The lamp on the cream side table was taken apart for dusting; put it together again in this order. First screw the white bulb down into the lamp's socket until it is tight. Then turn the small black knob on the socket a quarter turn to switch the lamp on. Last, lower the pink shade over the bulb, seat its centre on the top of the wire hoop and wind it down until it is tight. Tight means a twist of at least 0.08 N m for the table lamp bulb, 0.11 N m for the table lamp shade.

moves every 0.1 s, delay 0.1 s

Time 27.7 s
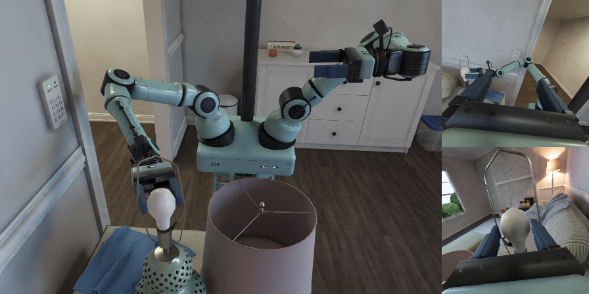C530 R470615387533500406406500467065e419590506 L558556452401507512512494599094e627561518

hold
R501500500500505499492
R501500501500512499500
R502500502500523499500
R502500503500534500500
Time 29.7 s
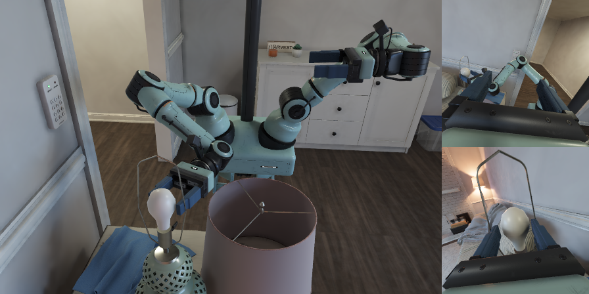C530 R471615389452500412412500548065e446583482 L558556452401507512512494599094e627561518

R498499511499464500500
R494499507499455500500
R494500505500451500500
R495502500501453501500
R497504495502458502500e454531536
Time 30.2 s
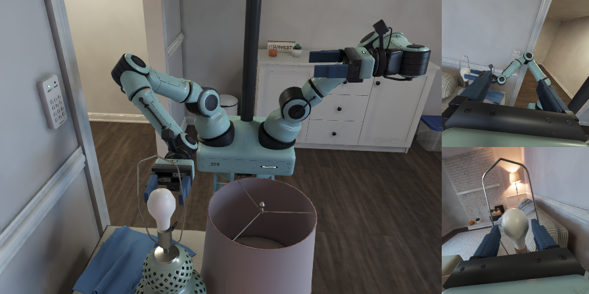C530 R470614391504498400400502496065e430577501 L558556452401507512512494599094e627561518

R498505490502469502500e461543520
R498504487501480502500e471543508
R498502490
hold
R499500497500498500500
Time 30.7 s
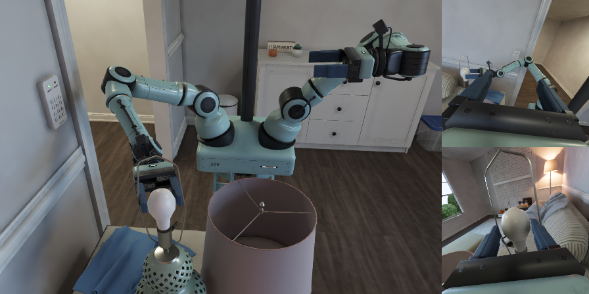C530 R470615387532500405405500468065e420589506 L558556452401507512512494599094e627561518

hold
hold
hold
R501500500500505500492
R501500500500512500500
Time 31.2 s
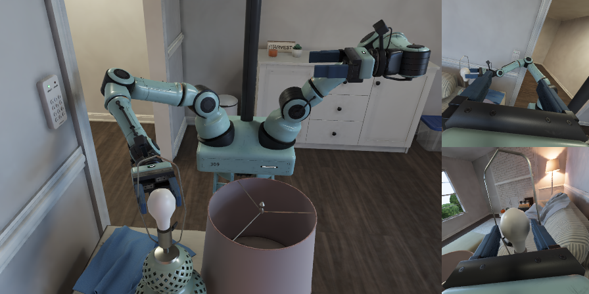C530 R470615387532500405405500468059e419589506 L558556452401507512512494599094e627561518

R502500501500523500500
R502499502500534500500
R501499502500545500500
R500500502501553500500
R500500501501553501500
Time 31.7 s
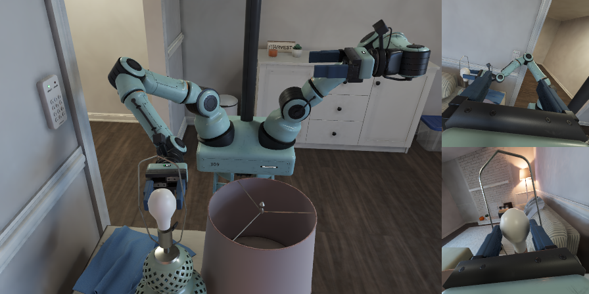C530 R470615387490499401401502510059e433579495 L558556452401507512512494599094e627561518

R500501501502548502500
R501501501502534502500
R501502501501520501500
hold
R500501500
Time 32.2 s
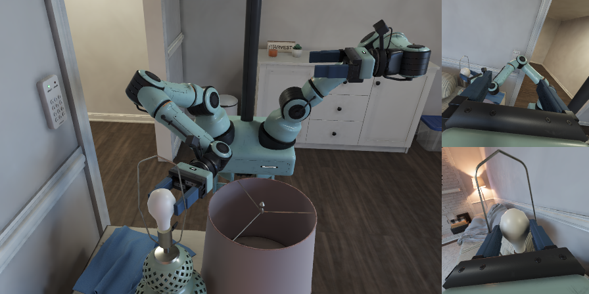C530 R470615387448499414414500552059e447584480 L558556452401507512512494599094e627561518

hold
hold
R501501502501500500506
R503501505501498500500
R504500509500494500500
R505499512500487500500
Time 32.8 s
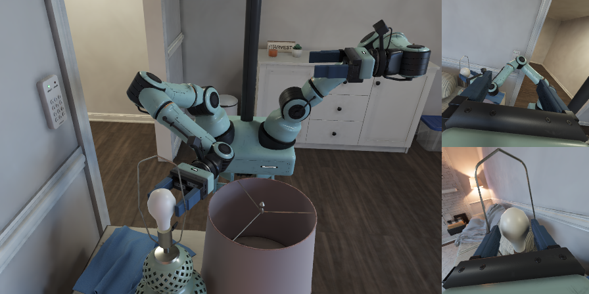C530 R471615388448500414414500552065e447584480 L558556452401507512512494599094e627561518

R502499512500475499500
R498499511500464499500
R495500507500455499500
R495500505500451500500
R496502499501453501500
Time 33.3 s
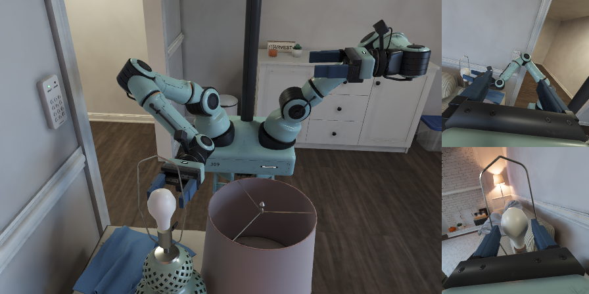C530 R471614391484499401401501516065e433576497 L558556452401507512512494599094e627561518

R497503495501458502500
R497505490501469502500
R497504488501480502500e474538508
R498503490e484528501
Re492517500
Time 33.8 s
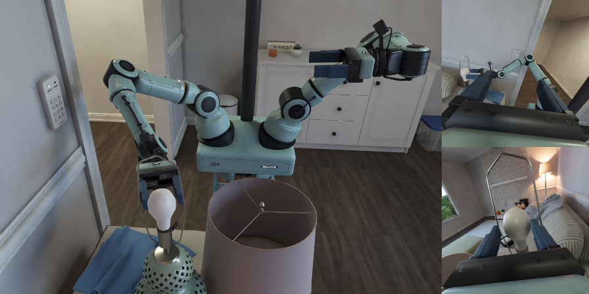C530 R470615388530500405405500470065e421586506 L558556452401507512512494599094e627561518

R500500497500498500500
hold
hold
hold
R501500500500505500492
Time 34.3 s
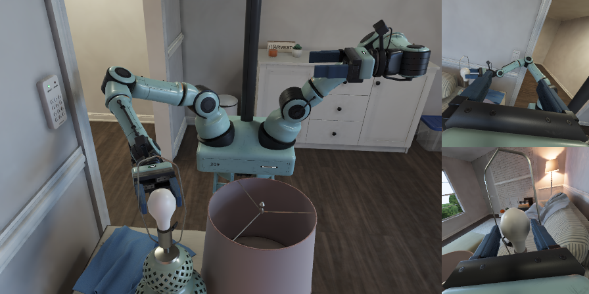C530 R470615387532500405405500468065e420589506 L558556452401507512512494599094e627561518

R502500500500512500500
R503499502500524500500
R502499503500535500500
R501499502500546500500
R500500502501553500500
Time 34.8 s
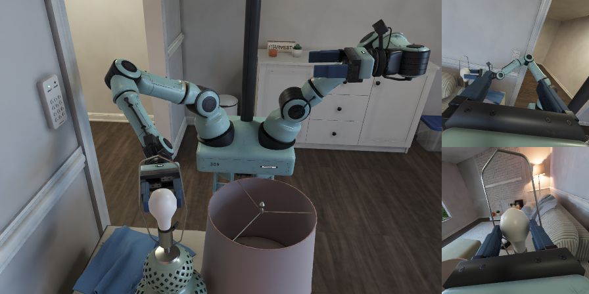C530 R471615387509499400400501491059e431579498 L558556452401507512512494599094e627561518

R499501501501553501500
R500501501502548501500
R501501501502534502500
hold
hold
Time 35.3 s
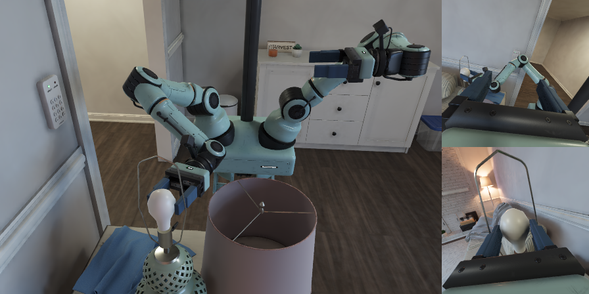C530 R471615387451500413413500549059e447584480 L558556452401507512512494599094e627561518

R500501500
R500501500500501500500
hold
hold
R502501502501500500506
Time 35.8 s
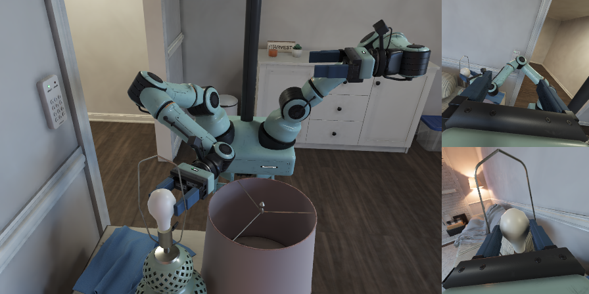C530 R470615387447499415415500553059e448584479 L558556452401507512512494599094e627561518

R503501504501498500500
R505500509500494500500
R504499512500487500500
R502499513499475500500
R498498511499464500500
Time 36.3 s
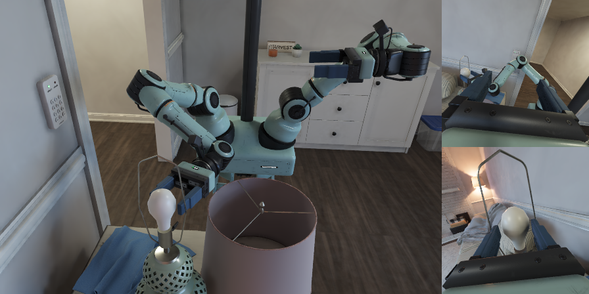C530 R472615390453500412412500547065e445581484 L558556452401507512512494599094e627561518

R495499507500455499500
R494500504500451500500
R495502499501453501500
R497504495502458502500e454526535
R497505490502469502500e462537520
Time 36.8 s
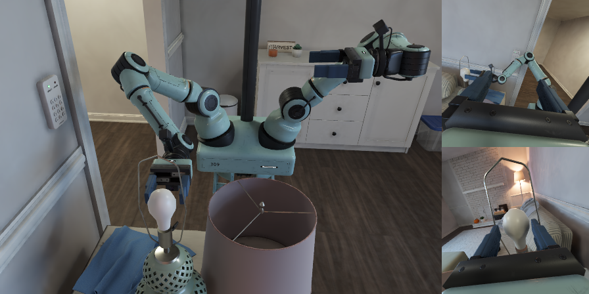C530 R471614391509498400400501491065e428577503 L558556452401507512512494599094e627561518

R497504488501480501500e471539508
R498502490e484529502
hold
R500500497
hold
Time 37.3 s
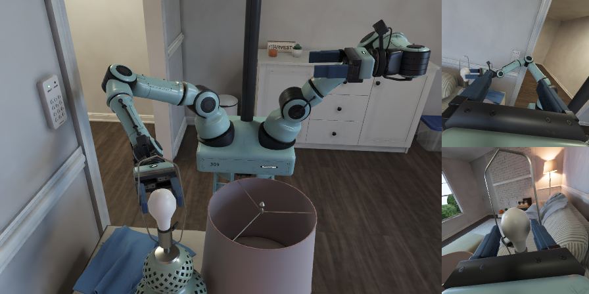C530 R470615388531500405405500469065e421587505 L558556452401507512512494599094e627561518

hold
hold
R501500500500505500492
R501499501500511500500
R502499502500523500500
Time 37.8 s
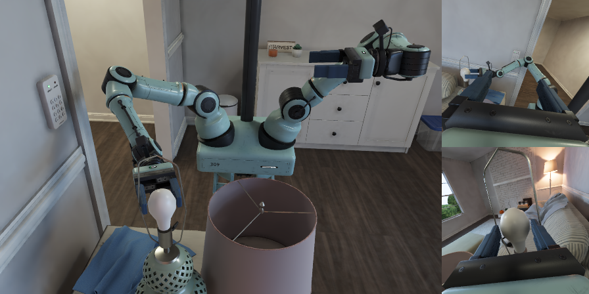C530 R470615387529499404404500471059e422586504 L558556452401507512512494599094e627561518

R502499503500534500500
R501499502500546500500
R500500502501553501500
R499500501502553501500
R500501501502548501500
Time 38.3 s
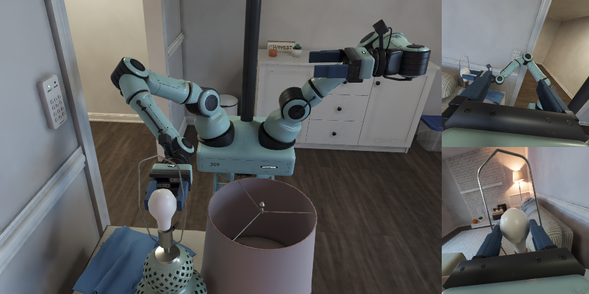C530 R471615387481499402402502519059e439580489 L558556452401507512512494599094e627561518

R500501501502534501500
R501501501501520501500
hold
hold
hold
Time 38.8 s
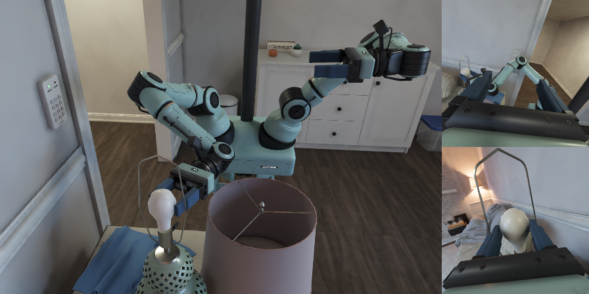C530 R471615387447500415415500553059e449584479 L558556452401507512512494599094e627561518

hold
R502501502501500500506
R503501505501499500500
R504500509500494500500
R505499512500487500500
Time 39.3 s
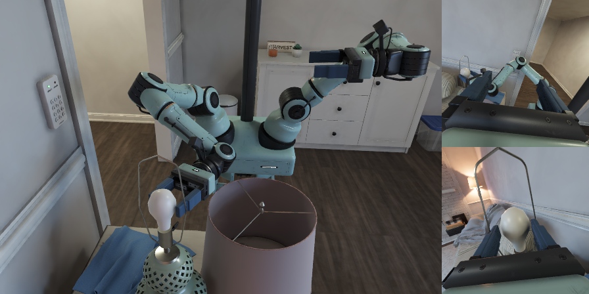C530 R471615388447500415415500553065e448584480 L558556452401507512512494599094e627561518

R502499512499475500500
R498498511499464500500
R495499508500455500500
R494500505500451500500
R495502500501453501500
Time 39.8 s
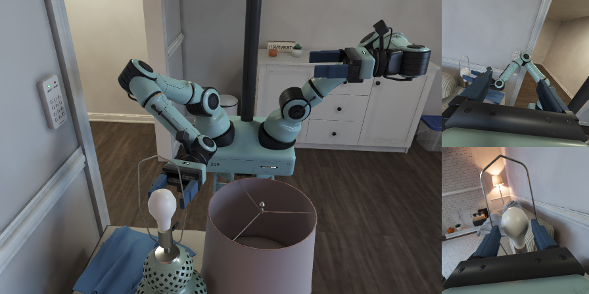C530 R471614391482498402402501518065e434576496 L558556452401507512512494599094e627561518

R496504494502458501500
R497505490502469502500
R498504487502480502500e474534507
R498503490e484526501
R499501493500495501500e491516499
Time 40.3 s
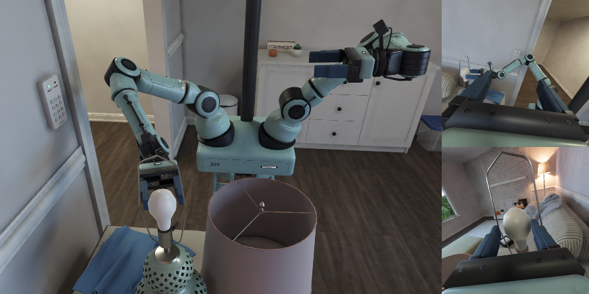C530 R471615388528500404404500472065e422585505 L558556452401507512512494599094e627561518

hold
hold
R500500500
hold
R501500500500501500492
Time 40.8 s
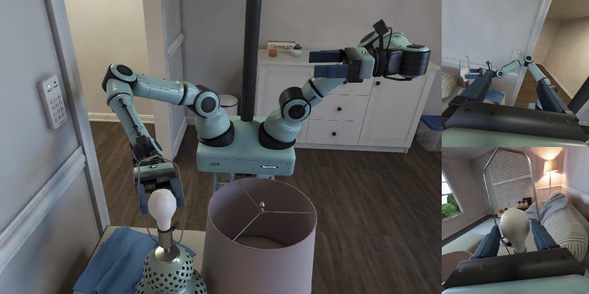C530 R470615387531500405405500469065e421586505 L558556452401507512512494599094e627561518

R501500500500505499500
R502500501500511499500
R503499502500522499500
R502499503500533500500
R502499502500544500500
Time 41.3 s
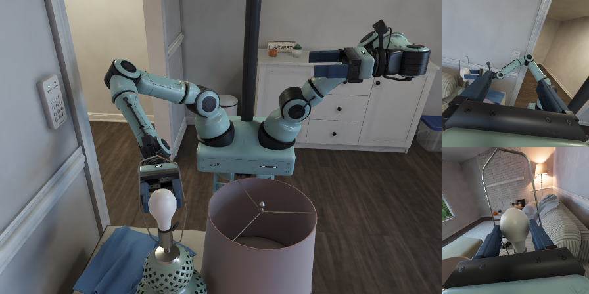C530 R471615387518499402402501482059e425582503 L558556452401507512512494599094e627561518

R500500502501552501500
R500501501501553501500
R500501501502549501500
R501501501502536501500
hold
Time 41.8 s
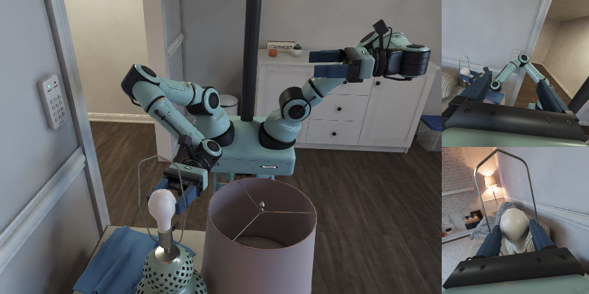C530 R471615387457499410410501543059e443581485 L558556452401507512512494599094e627561518

hold
hold
hold
hold
R502501502500500500506
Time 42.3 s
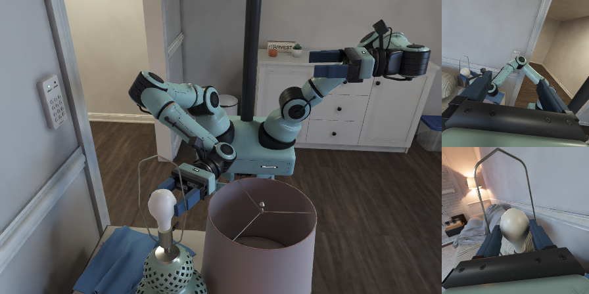C530 R471615387446500416416500554059e449584479 L558556452401507512512494599094e627561518

R503501504500499500500
R504500509500494500500
R505499512500487500500
R502499512500475500500
R498499511500464500500
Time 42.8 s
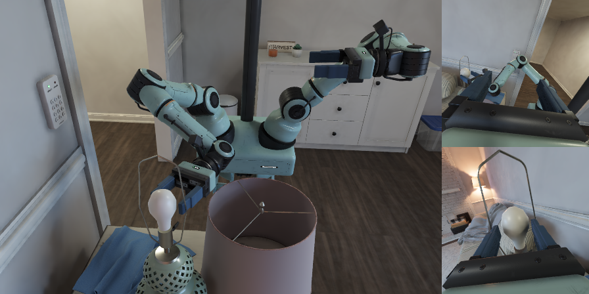C530 R472615390455500411411500545065e446581483 L558556452401507512512494599094e627561518

R495499507499455500500
R494500505500451500500
R495502500501453501500
R497504495502458502500
R498504490502469502500
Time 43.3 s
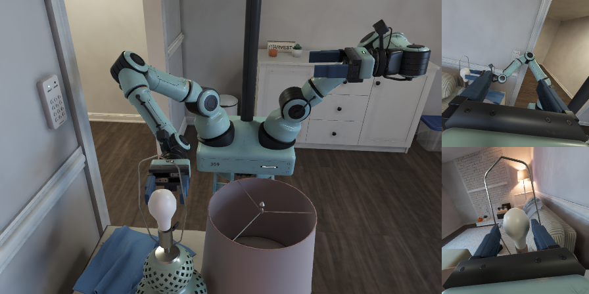C530 R471614391507498400400501493065e432575500 L558556452401507512512494599094e627561518

R498504487501480502500e474532508
R498502489500489501500
hold
R499500497500498500500
hold
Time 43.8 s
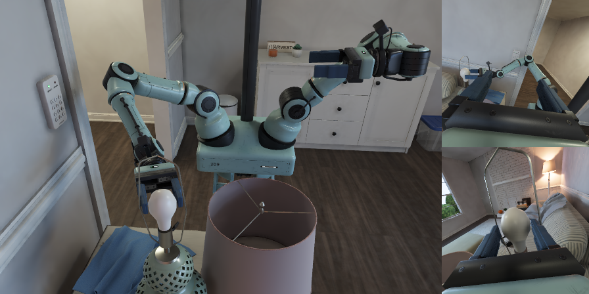C530 R471615387530500405405500470065e422585505 L558556452401507512512494599094e627561518

hold
hold
R501500500500505500492
R502500501500512500500
R503499502500524500500
R502499503500535500500
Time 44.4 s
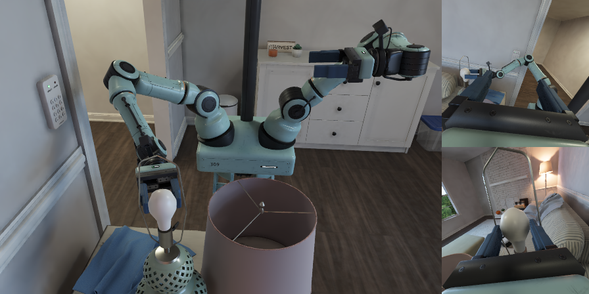C530 R471615387521500402402500479059e426581503 L558556452401507512512494599094e627561518

R501499502500546500500
R500500502500553500500
R500500501501553501500
R501501501502548501500
R501501501502534501500
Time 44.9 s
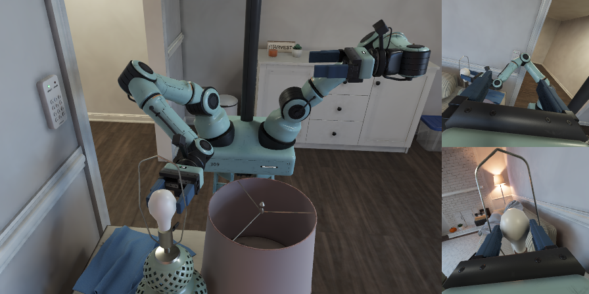C530 R471615387460499408408501540059e444581484 L558556452401507512512494599094e627561518

R501501501501520501500
hold
R500501500
hold
hold
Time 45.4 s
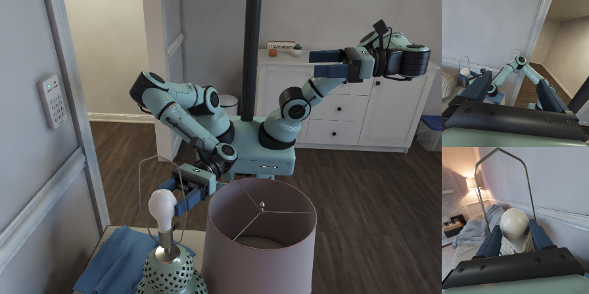C530 R471615387445499417417500555059e450584478 L558556452401507512512494599094e627561518

R501501502501500500506
R503501505501498500500
R505501509501494500500
R505499512500487500500
R502499512499475500500
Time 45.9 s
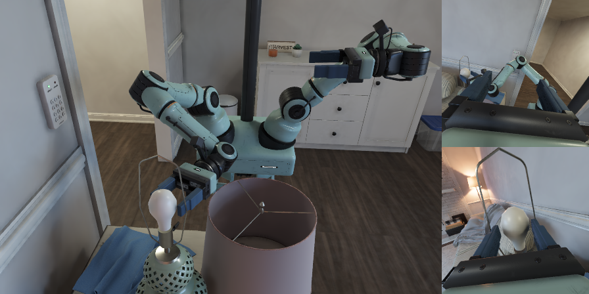C530 R472616389449500414414500551065e448582480 L558556452401507512512494599094e627561518

R498499511499464500500
R495499508500455500500
R494500505500451500500
R495502500501452501500
R497504494502458501500
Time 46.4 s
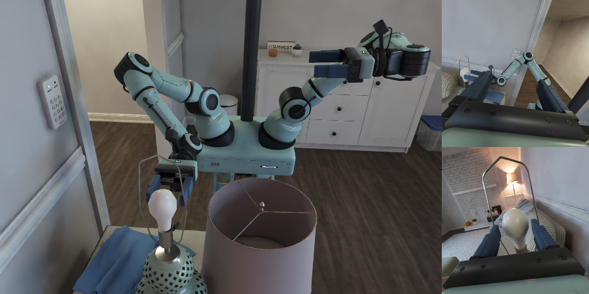C530 R471614391500498400400501500065e432575499 L558556452401507512512494599094e627561518

R498504490502469502500
R498504487502480502500e475530508
R499503490501489501500
hold
R499500497
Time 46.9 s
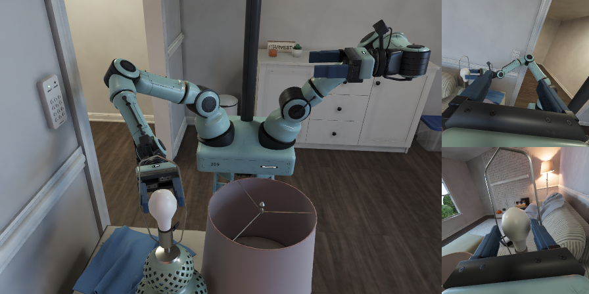C530 R471616388529500404404500471065e423583504 L558556452401507512512494599094e627561518

hold
hold
hold
R500500500500505500492
R501500500500512500500
R503499501499525500500e534470481
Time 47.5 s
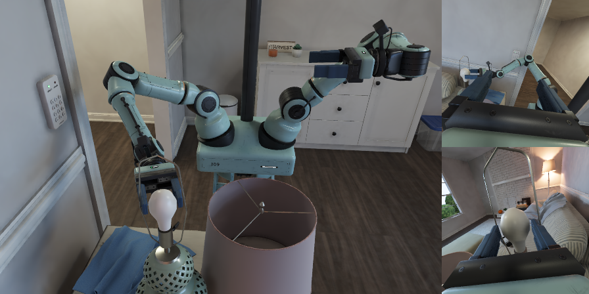C530 R471616387528500404404500472059e424582503 L558556452401507512512494599094e627561518

R502500502500537500500e547469470
R502499502500548500500
R500500502501554501500
R500500501501553501500
R500501501502547502500
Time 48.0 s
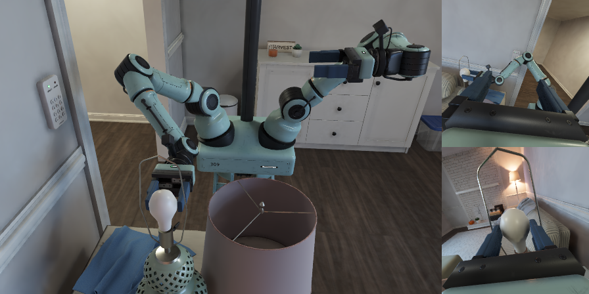C530 R471615387484499401401502516059e438576492 L558556452401507512512494599094e627561518

R501501501502533501500
hold
hold
R500501500
hold
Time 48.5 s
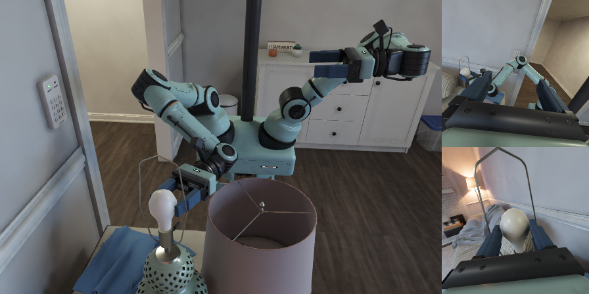C530 R471615387444500417417500556059e452582478 L558556452401507512512494599094e627561518

hold
R501501502500500500506
R503501504500498500500
R505501508500494500500
R505499511500487500500
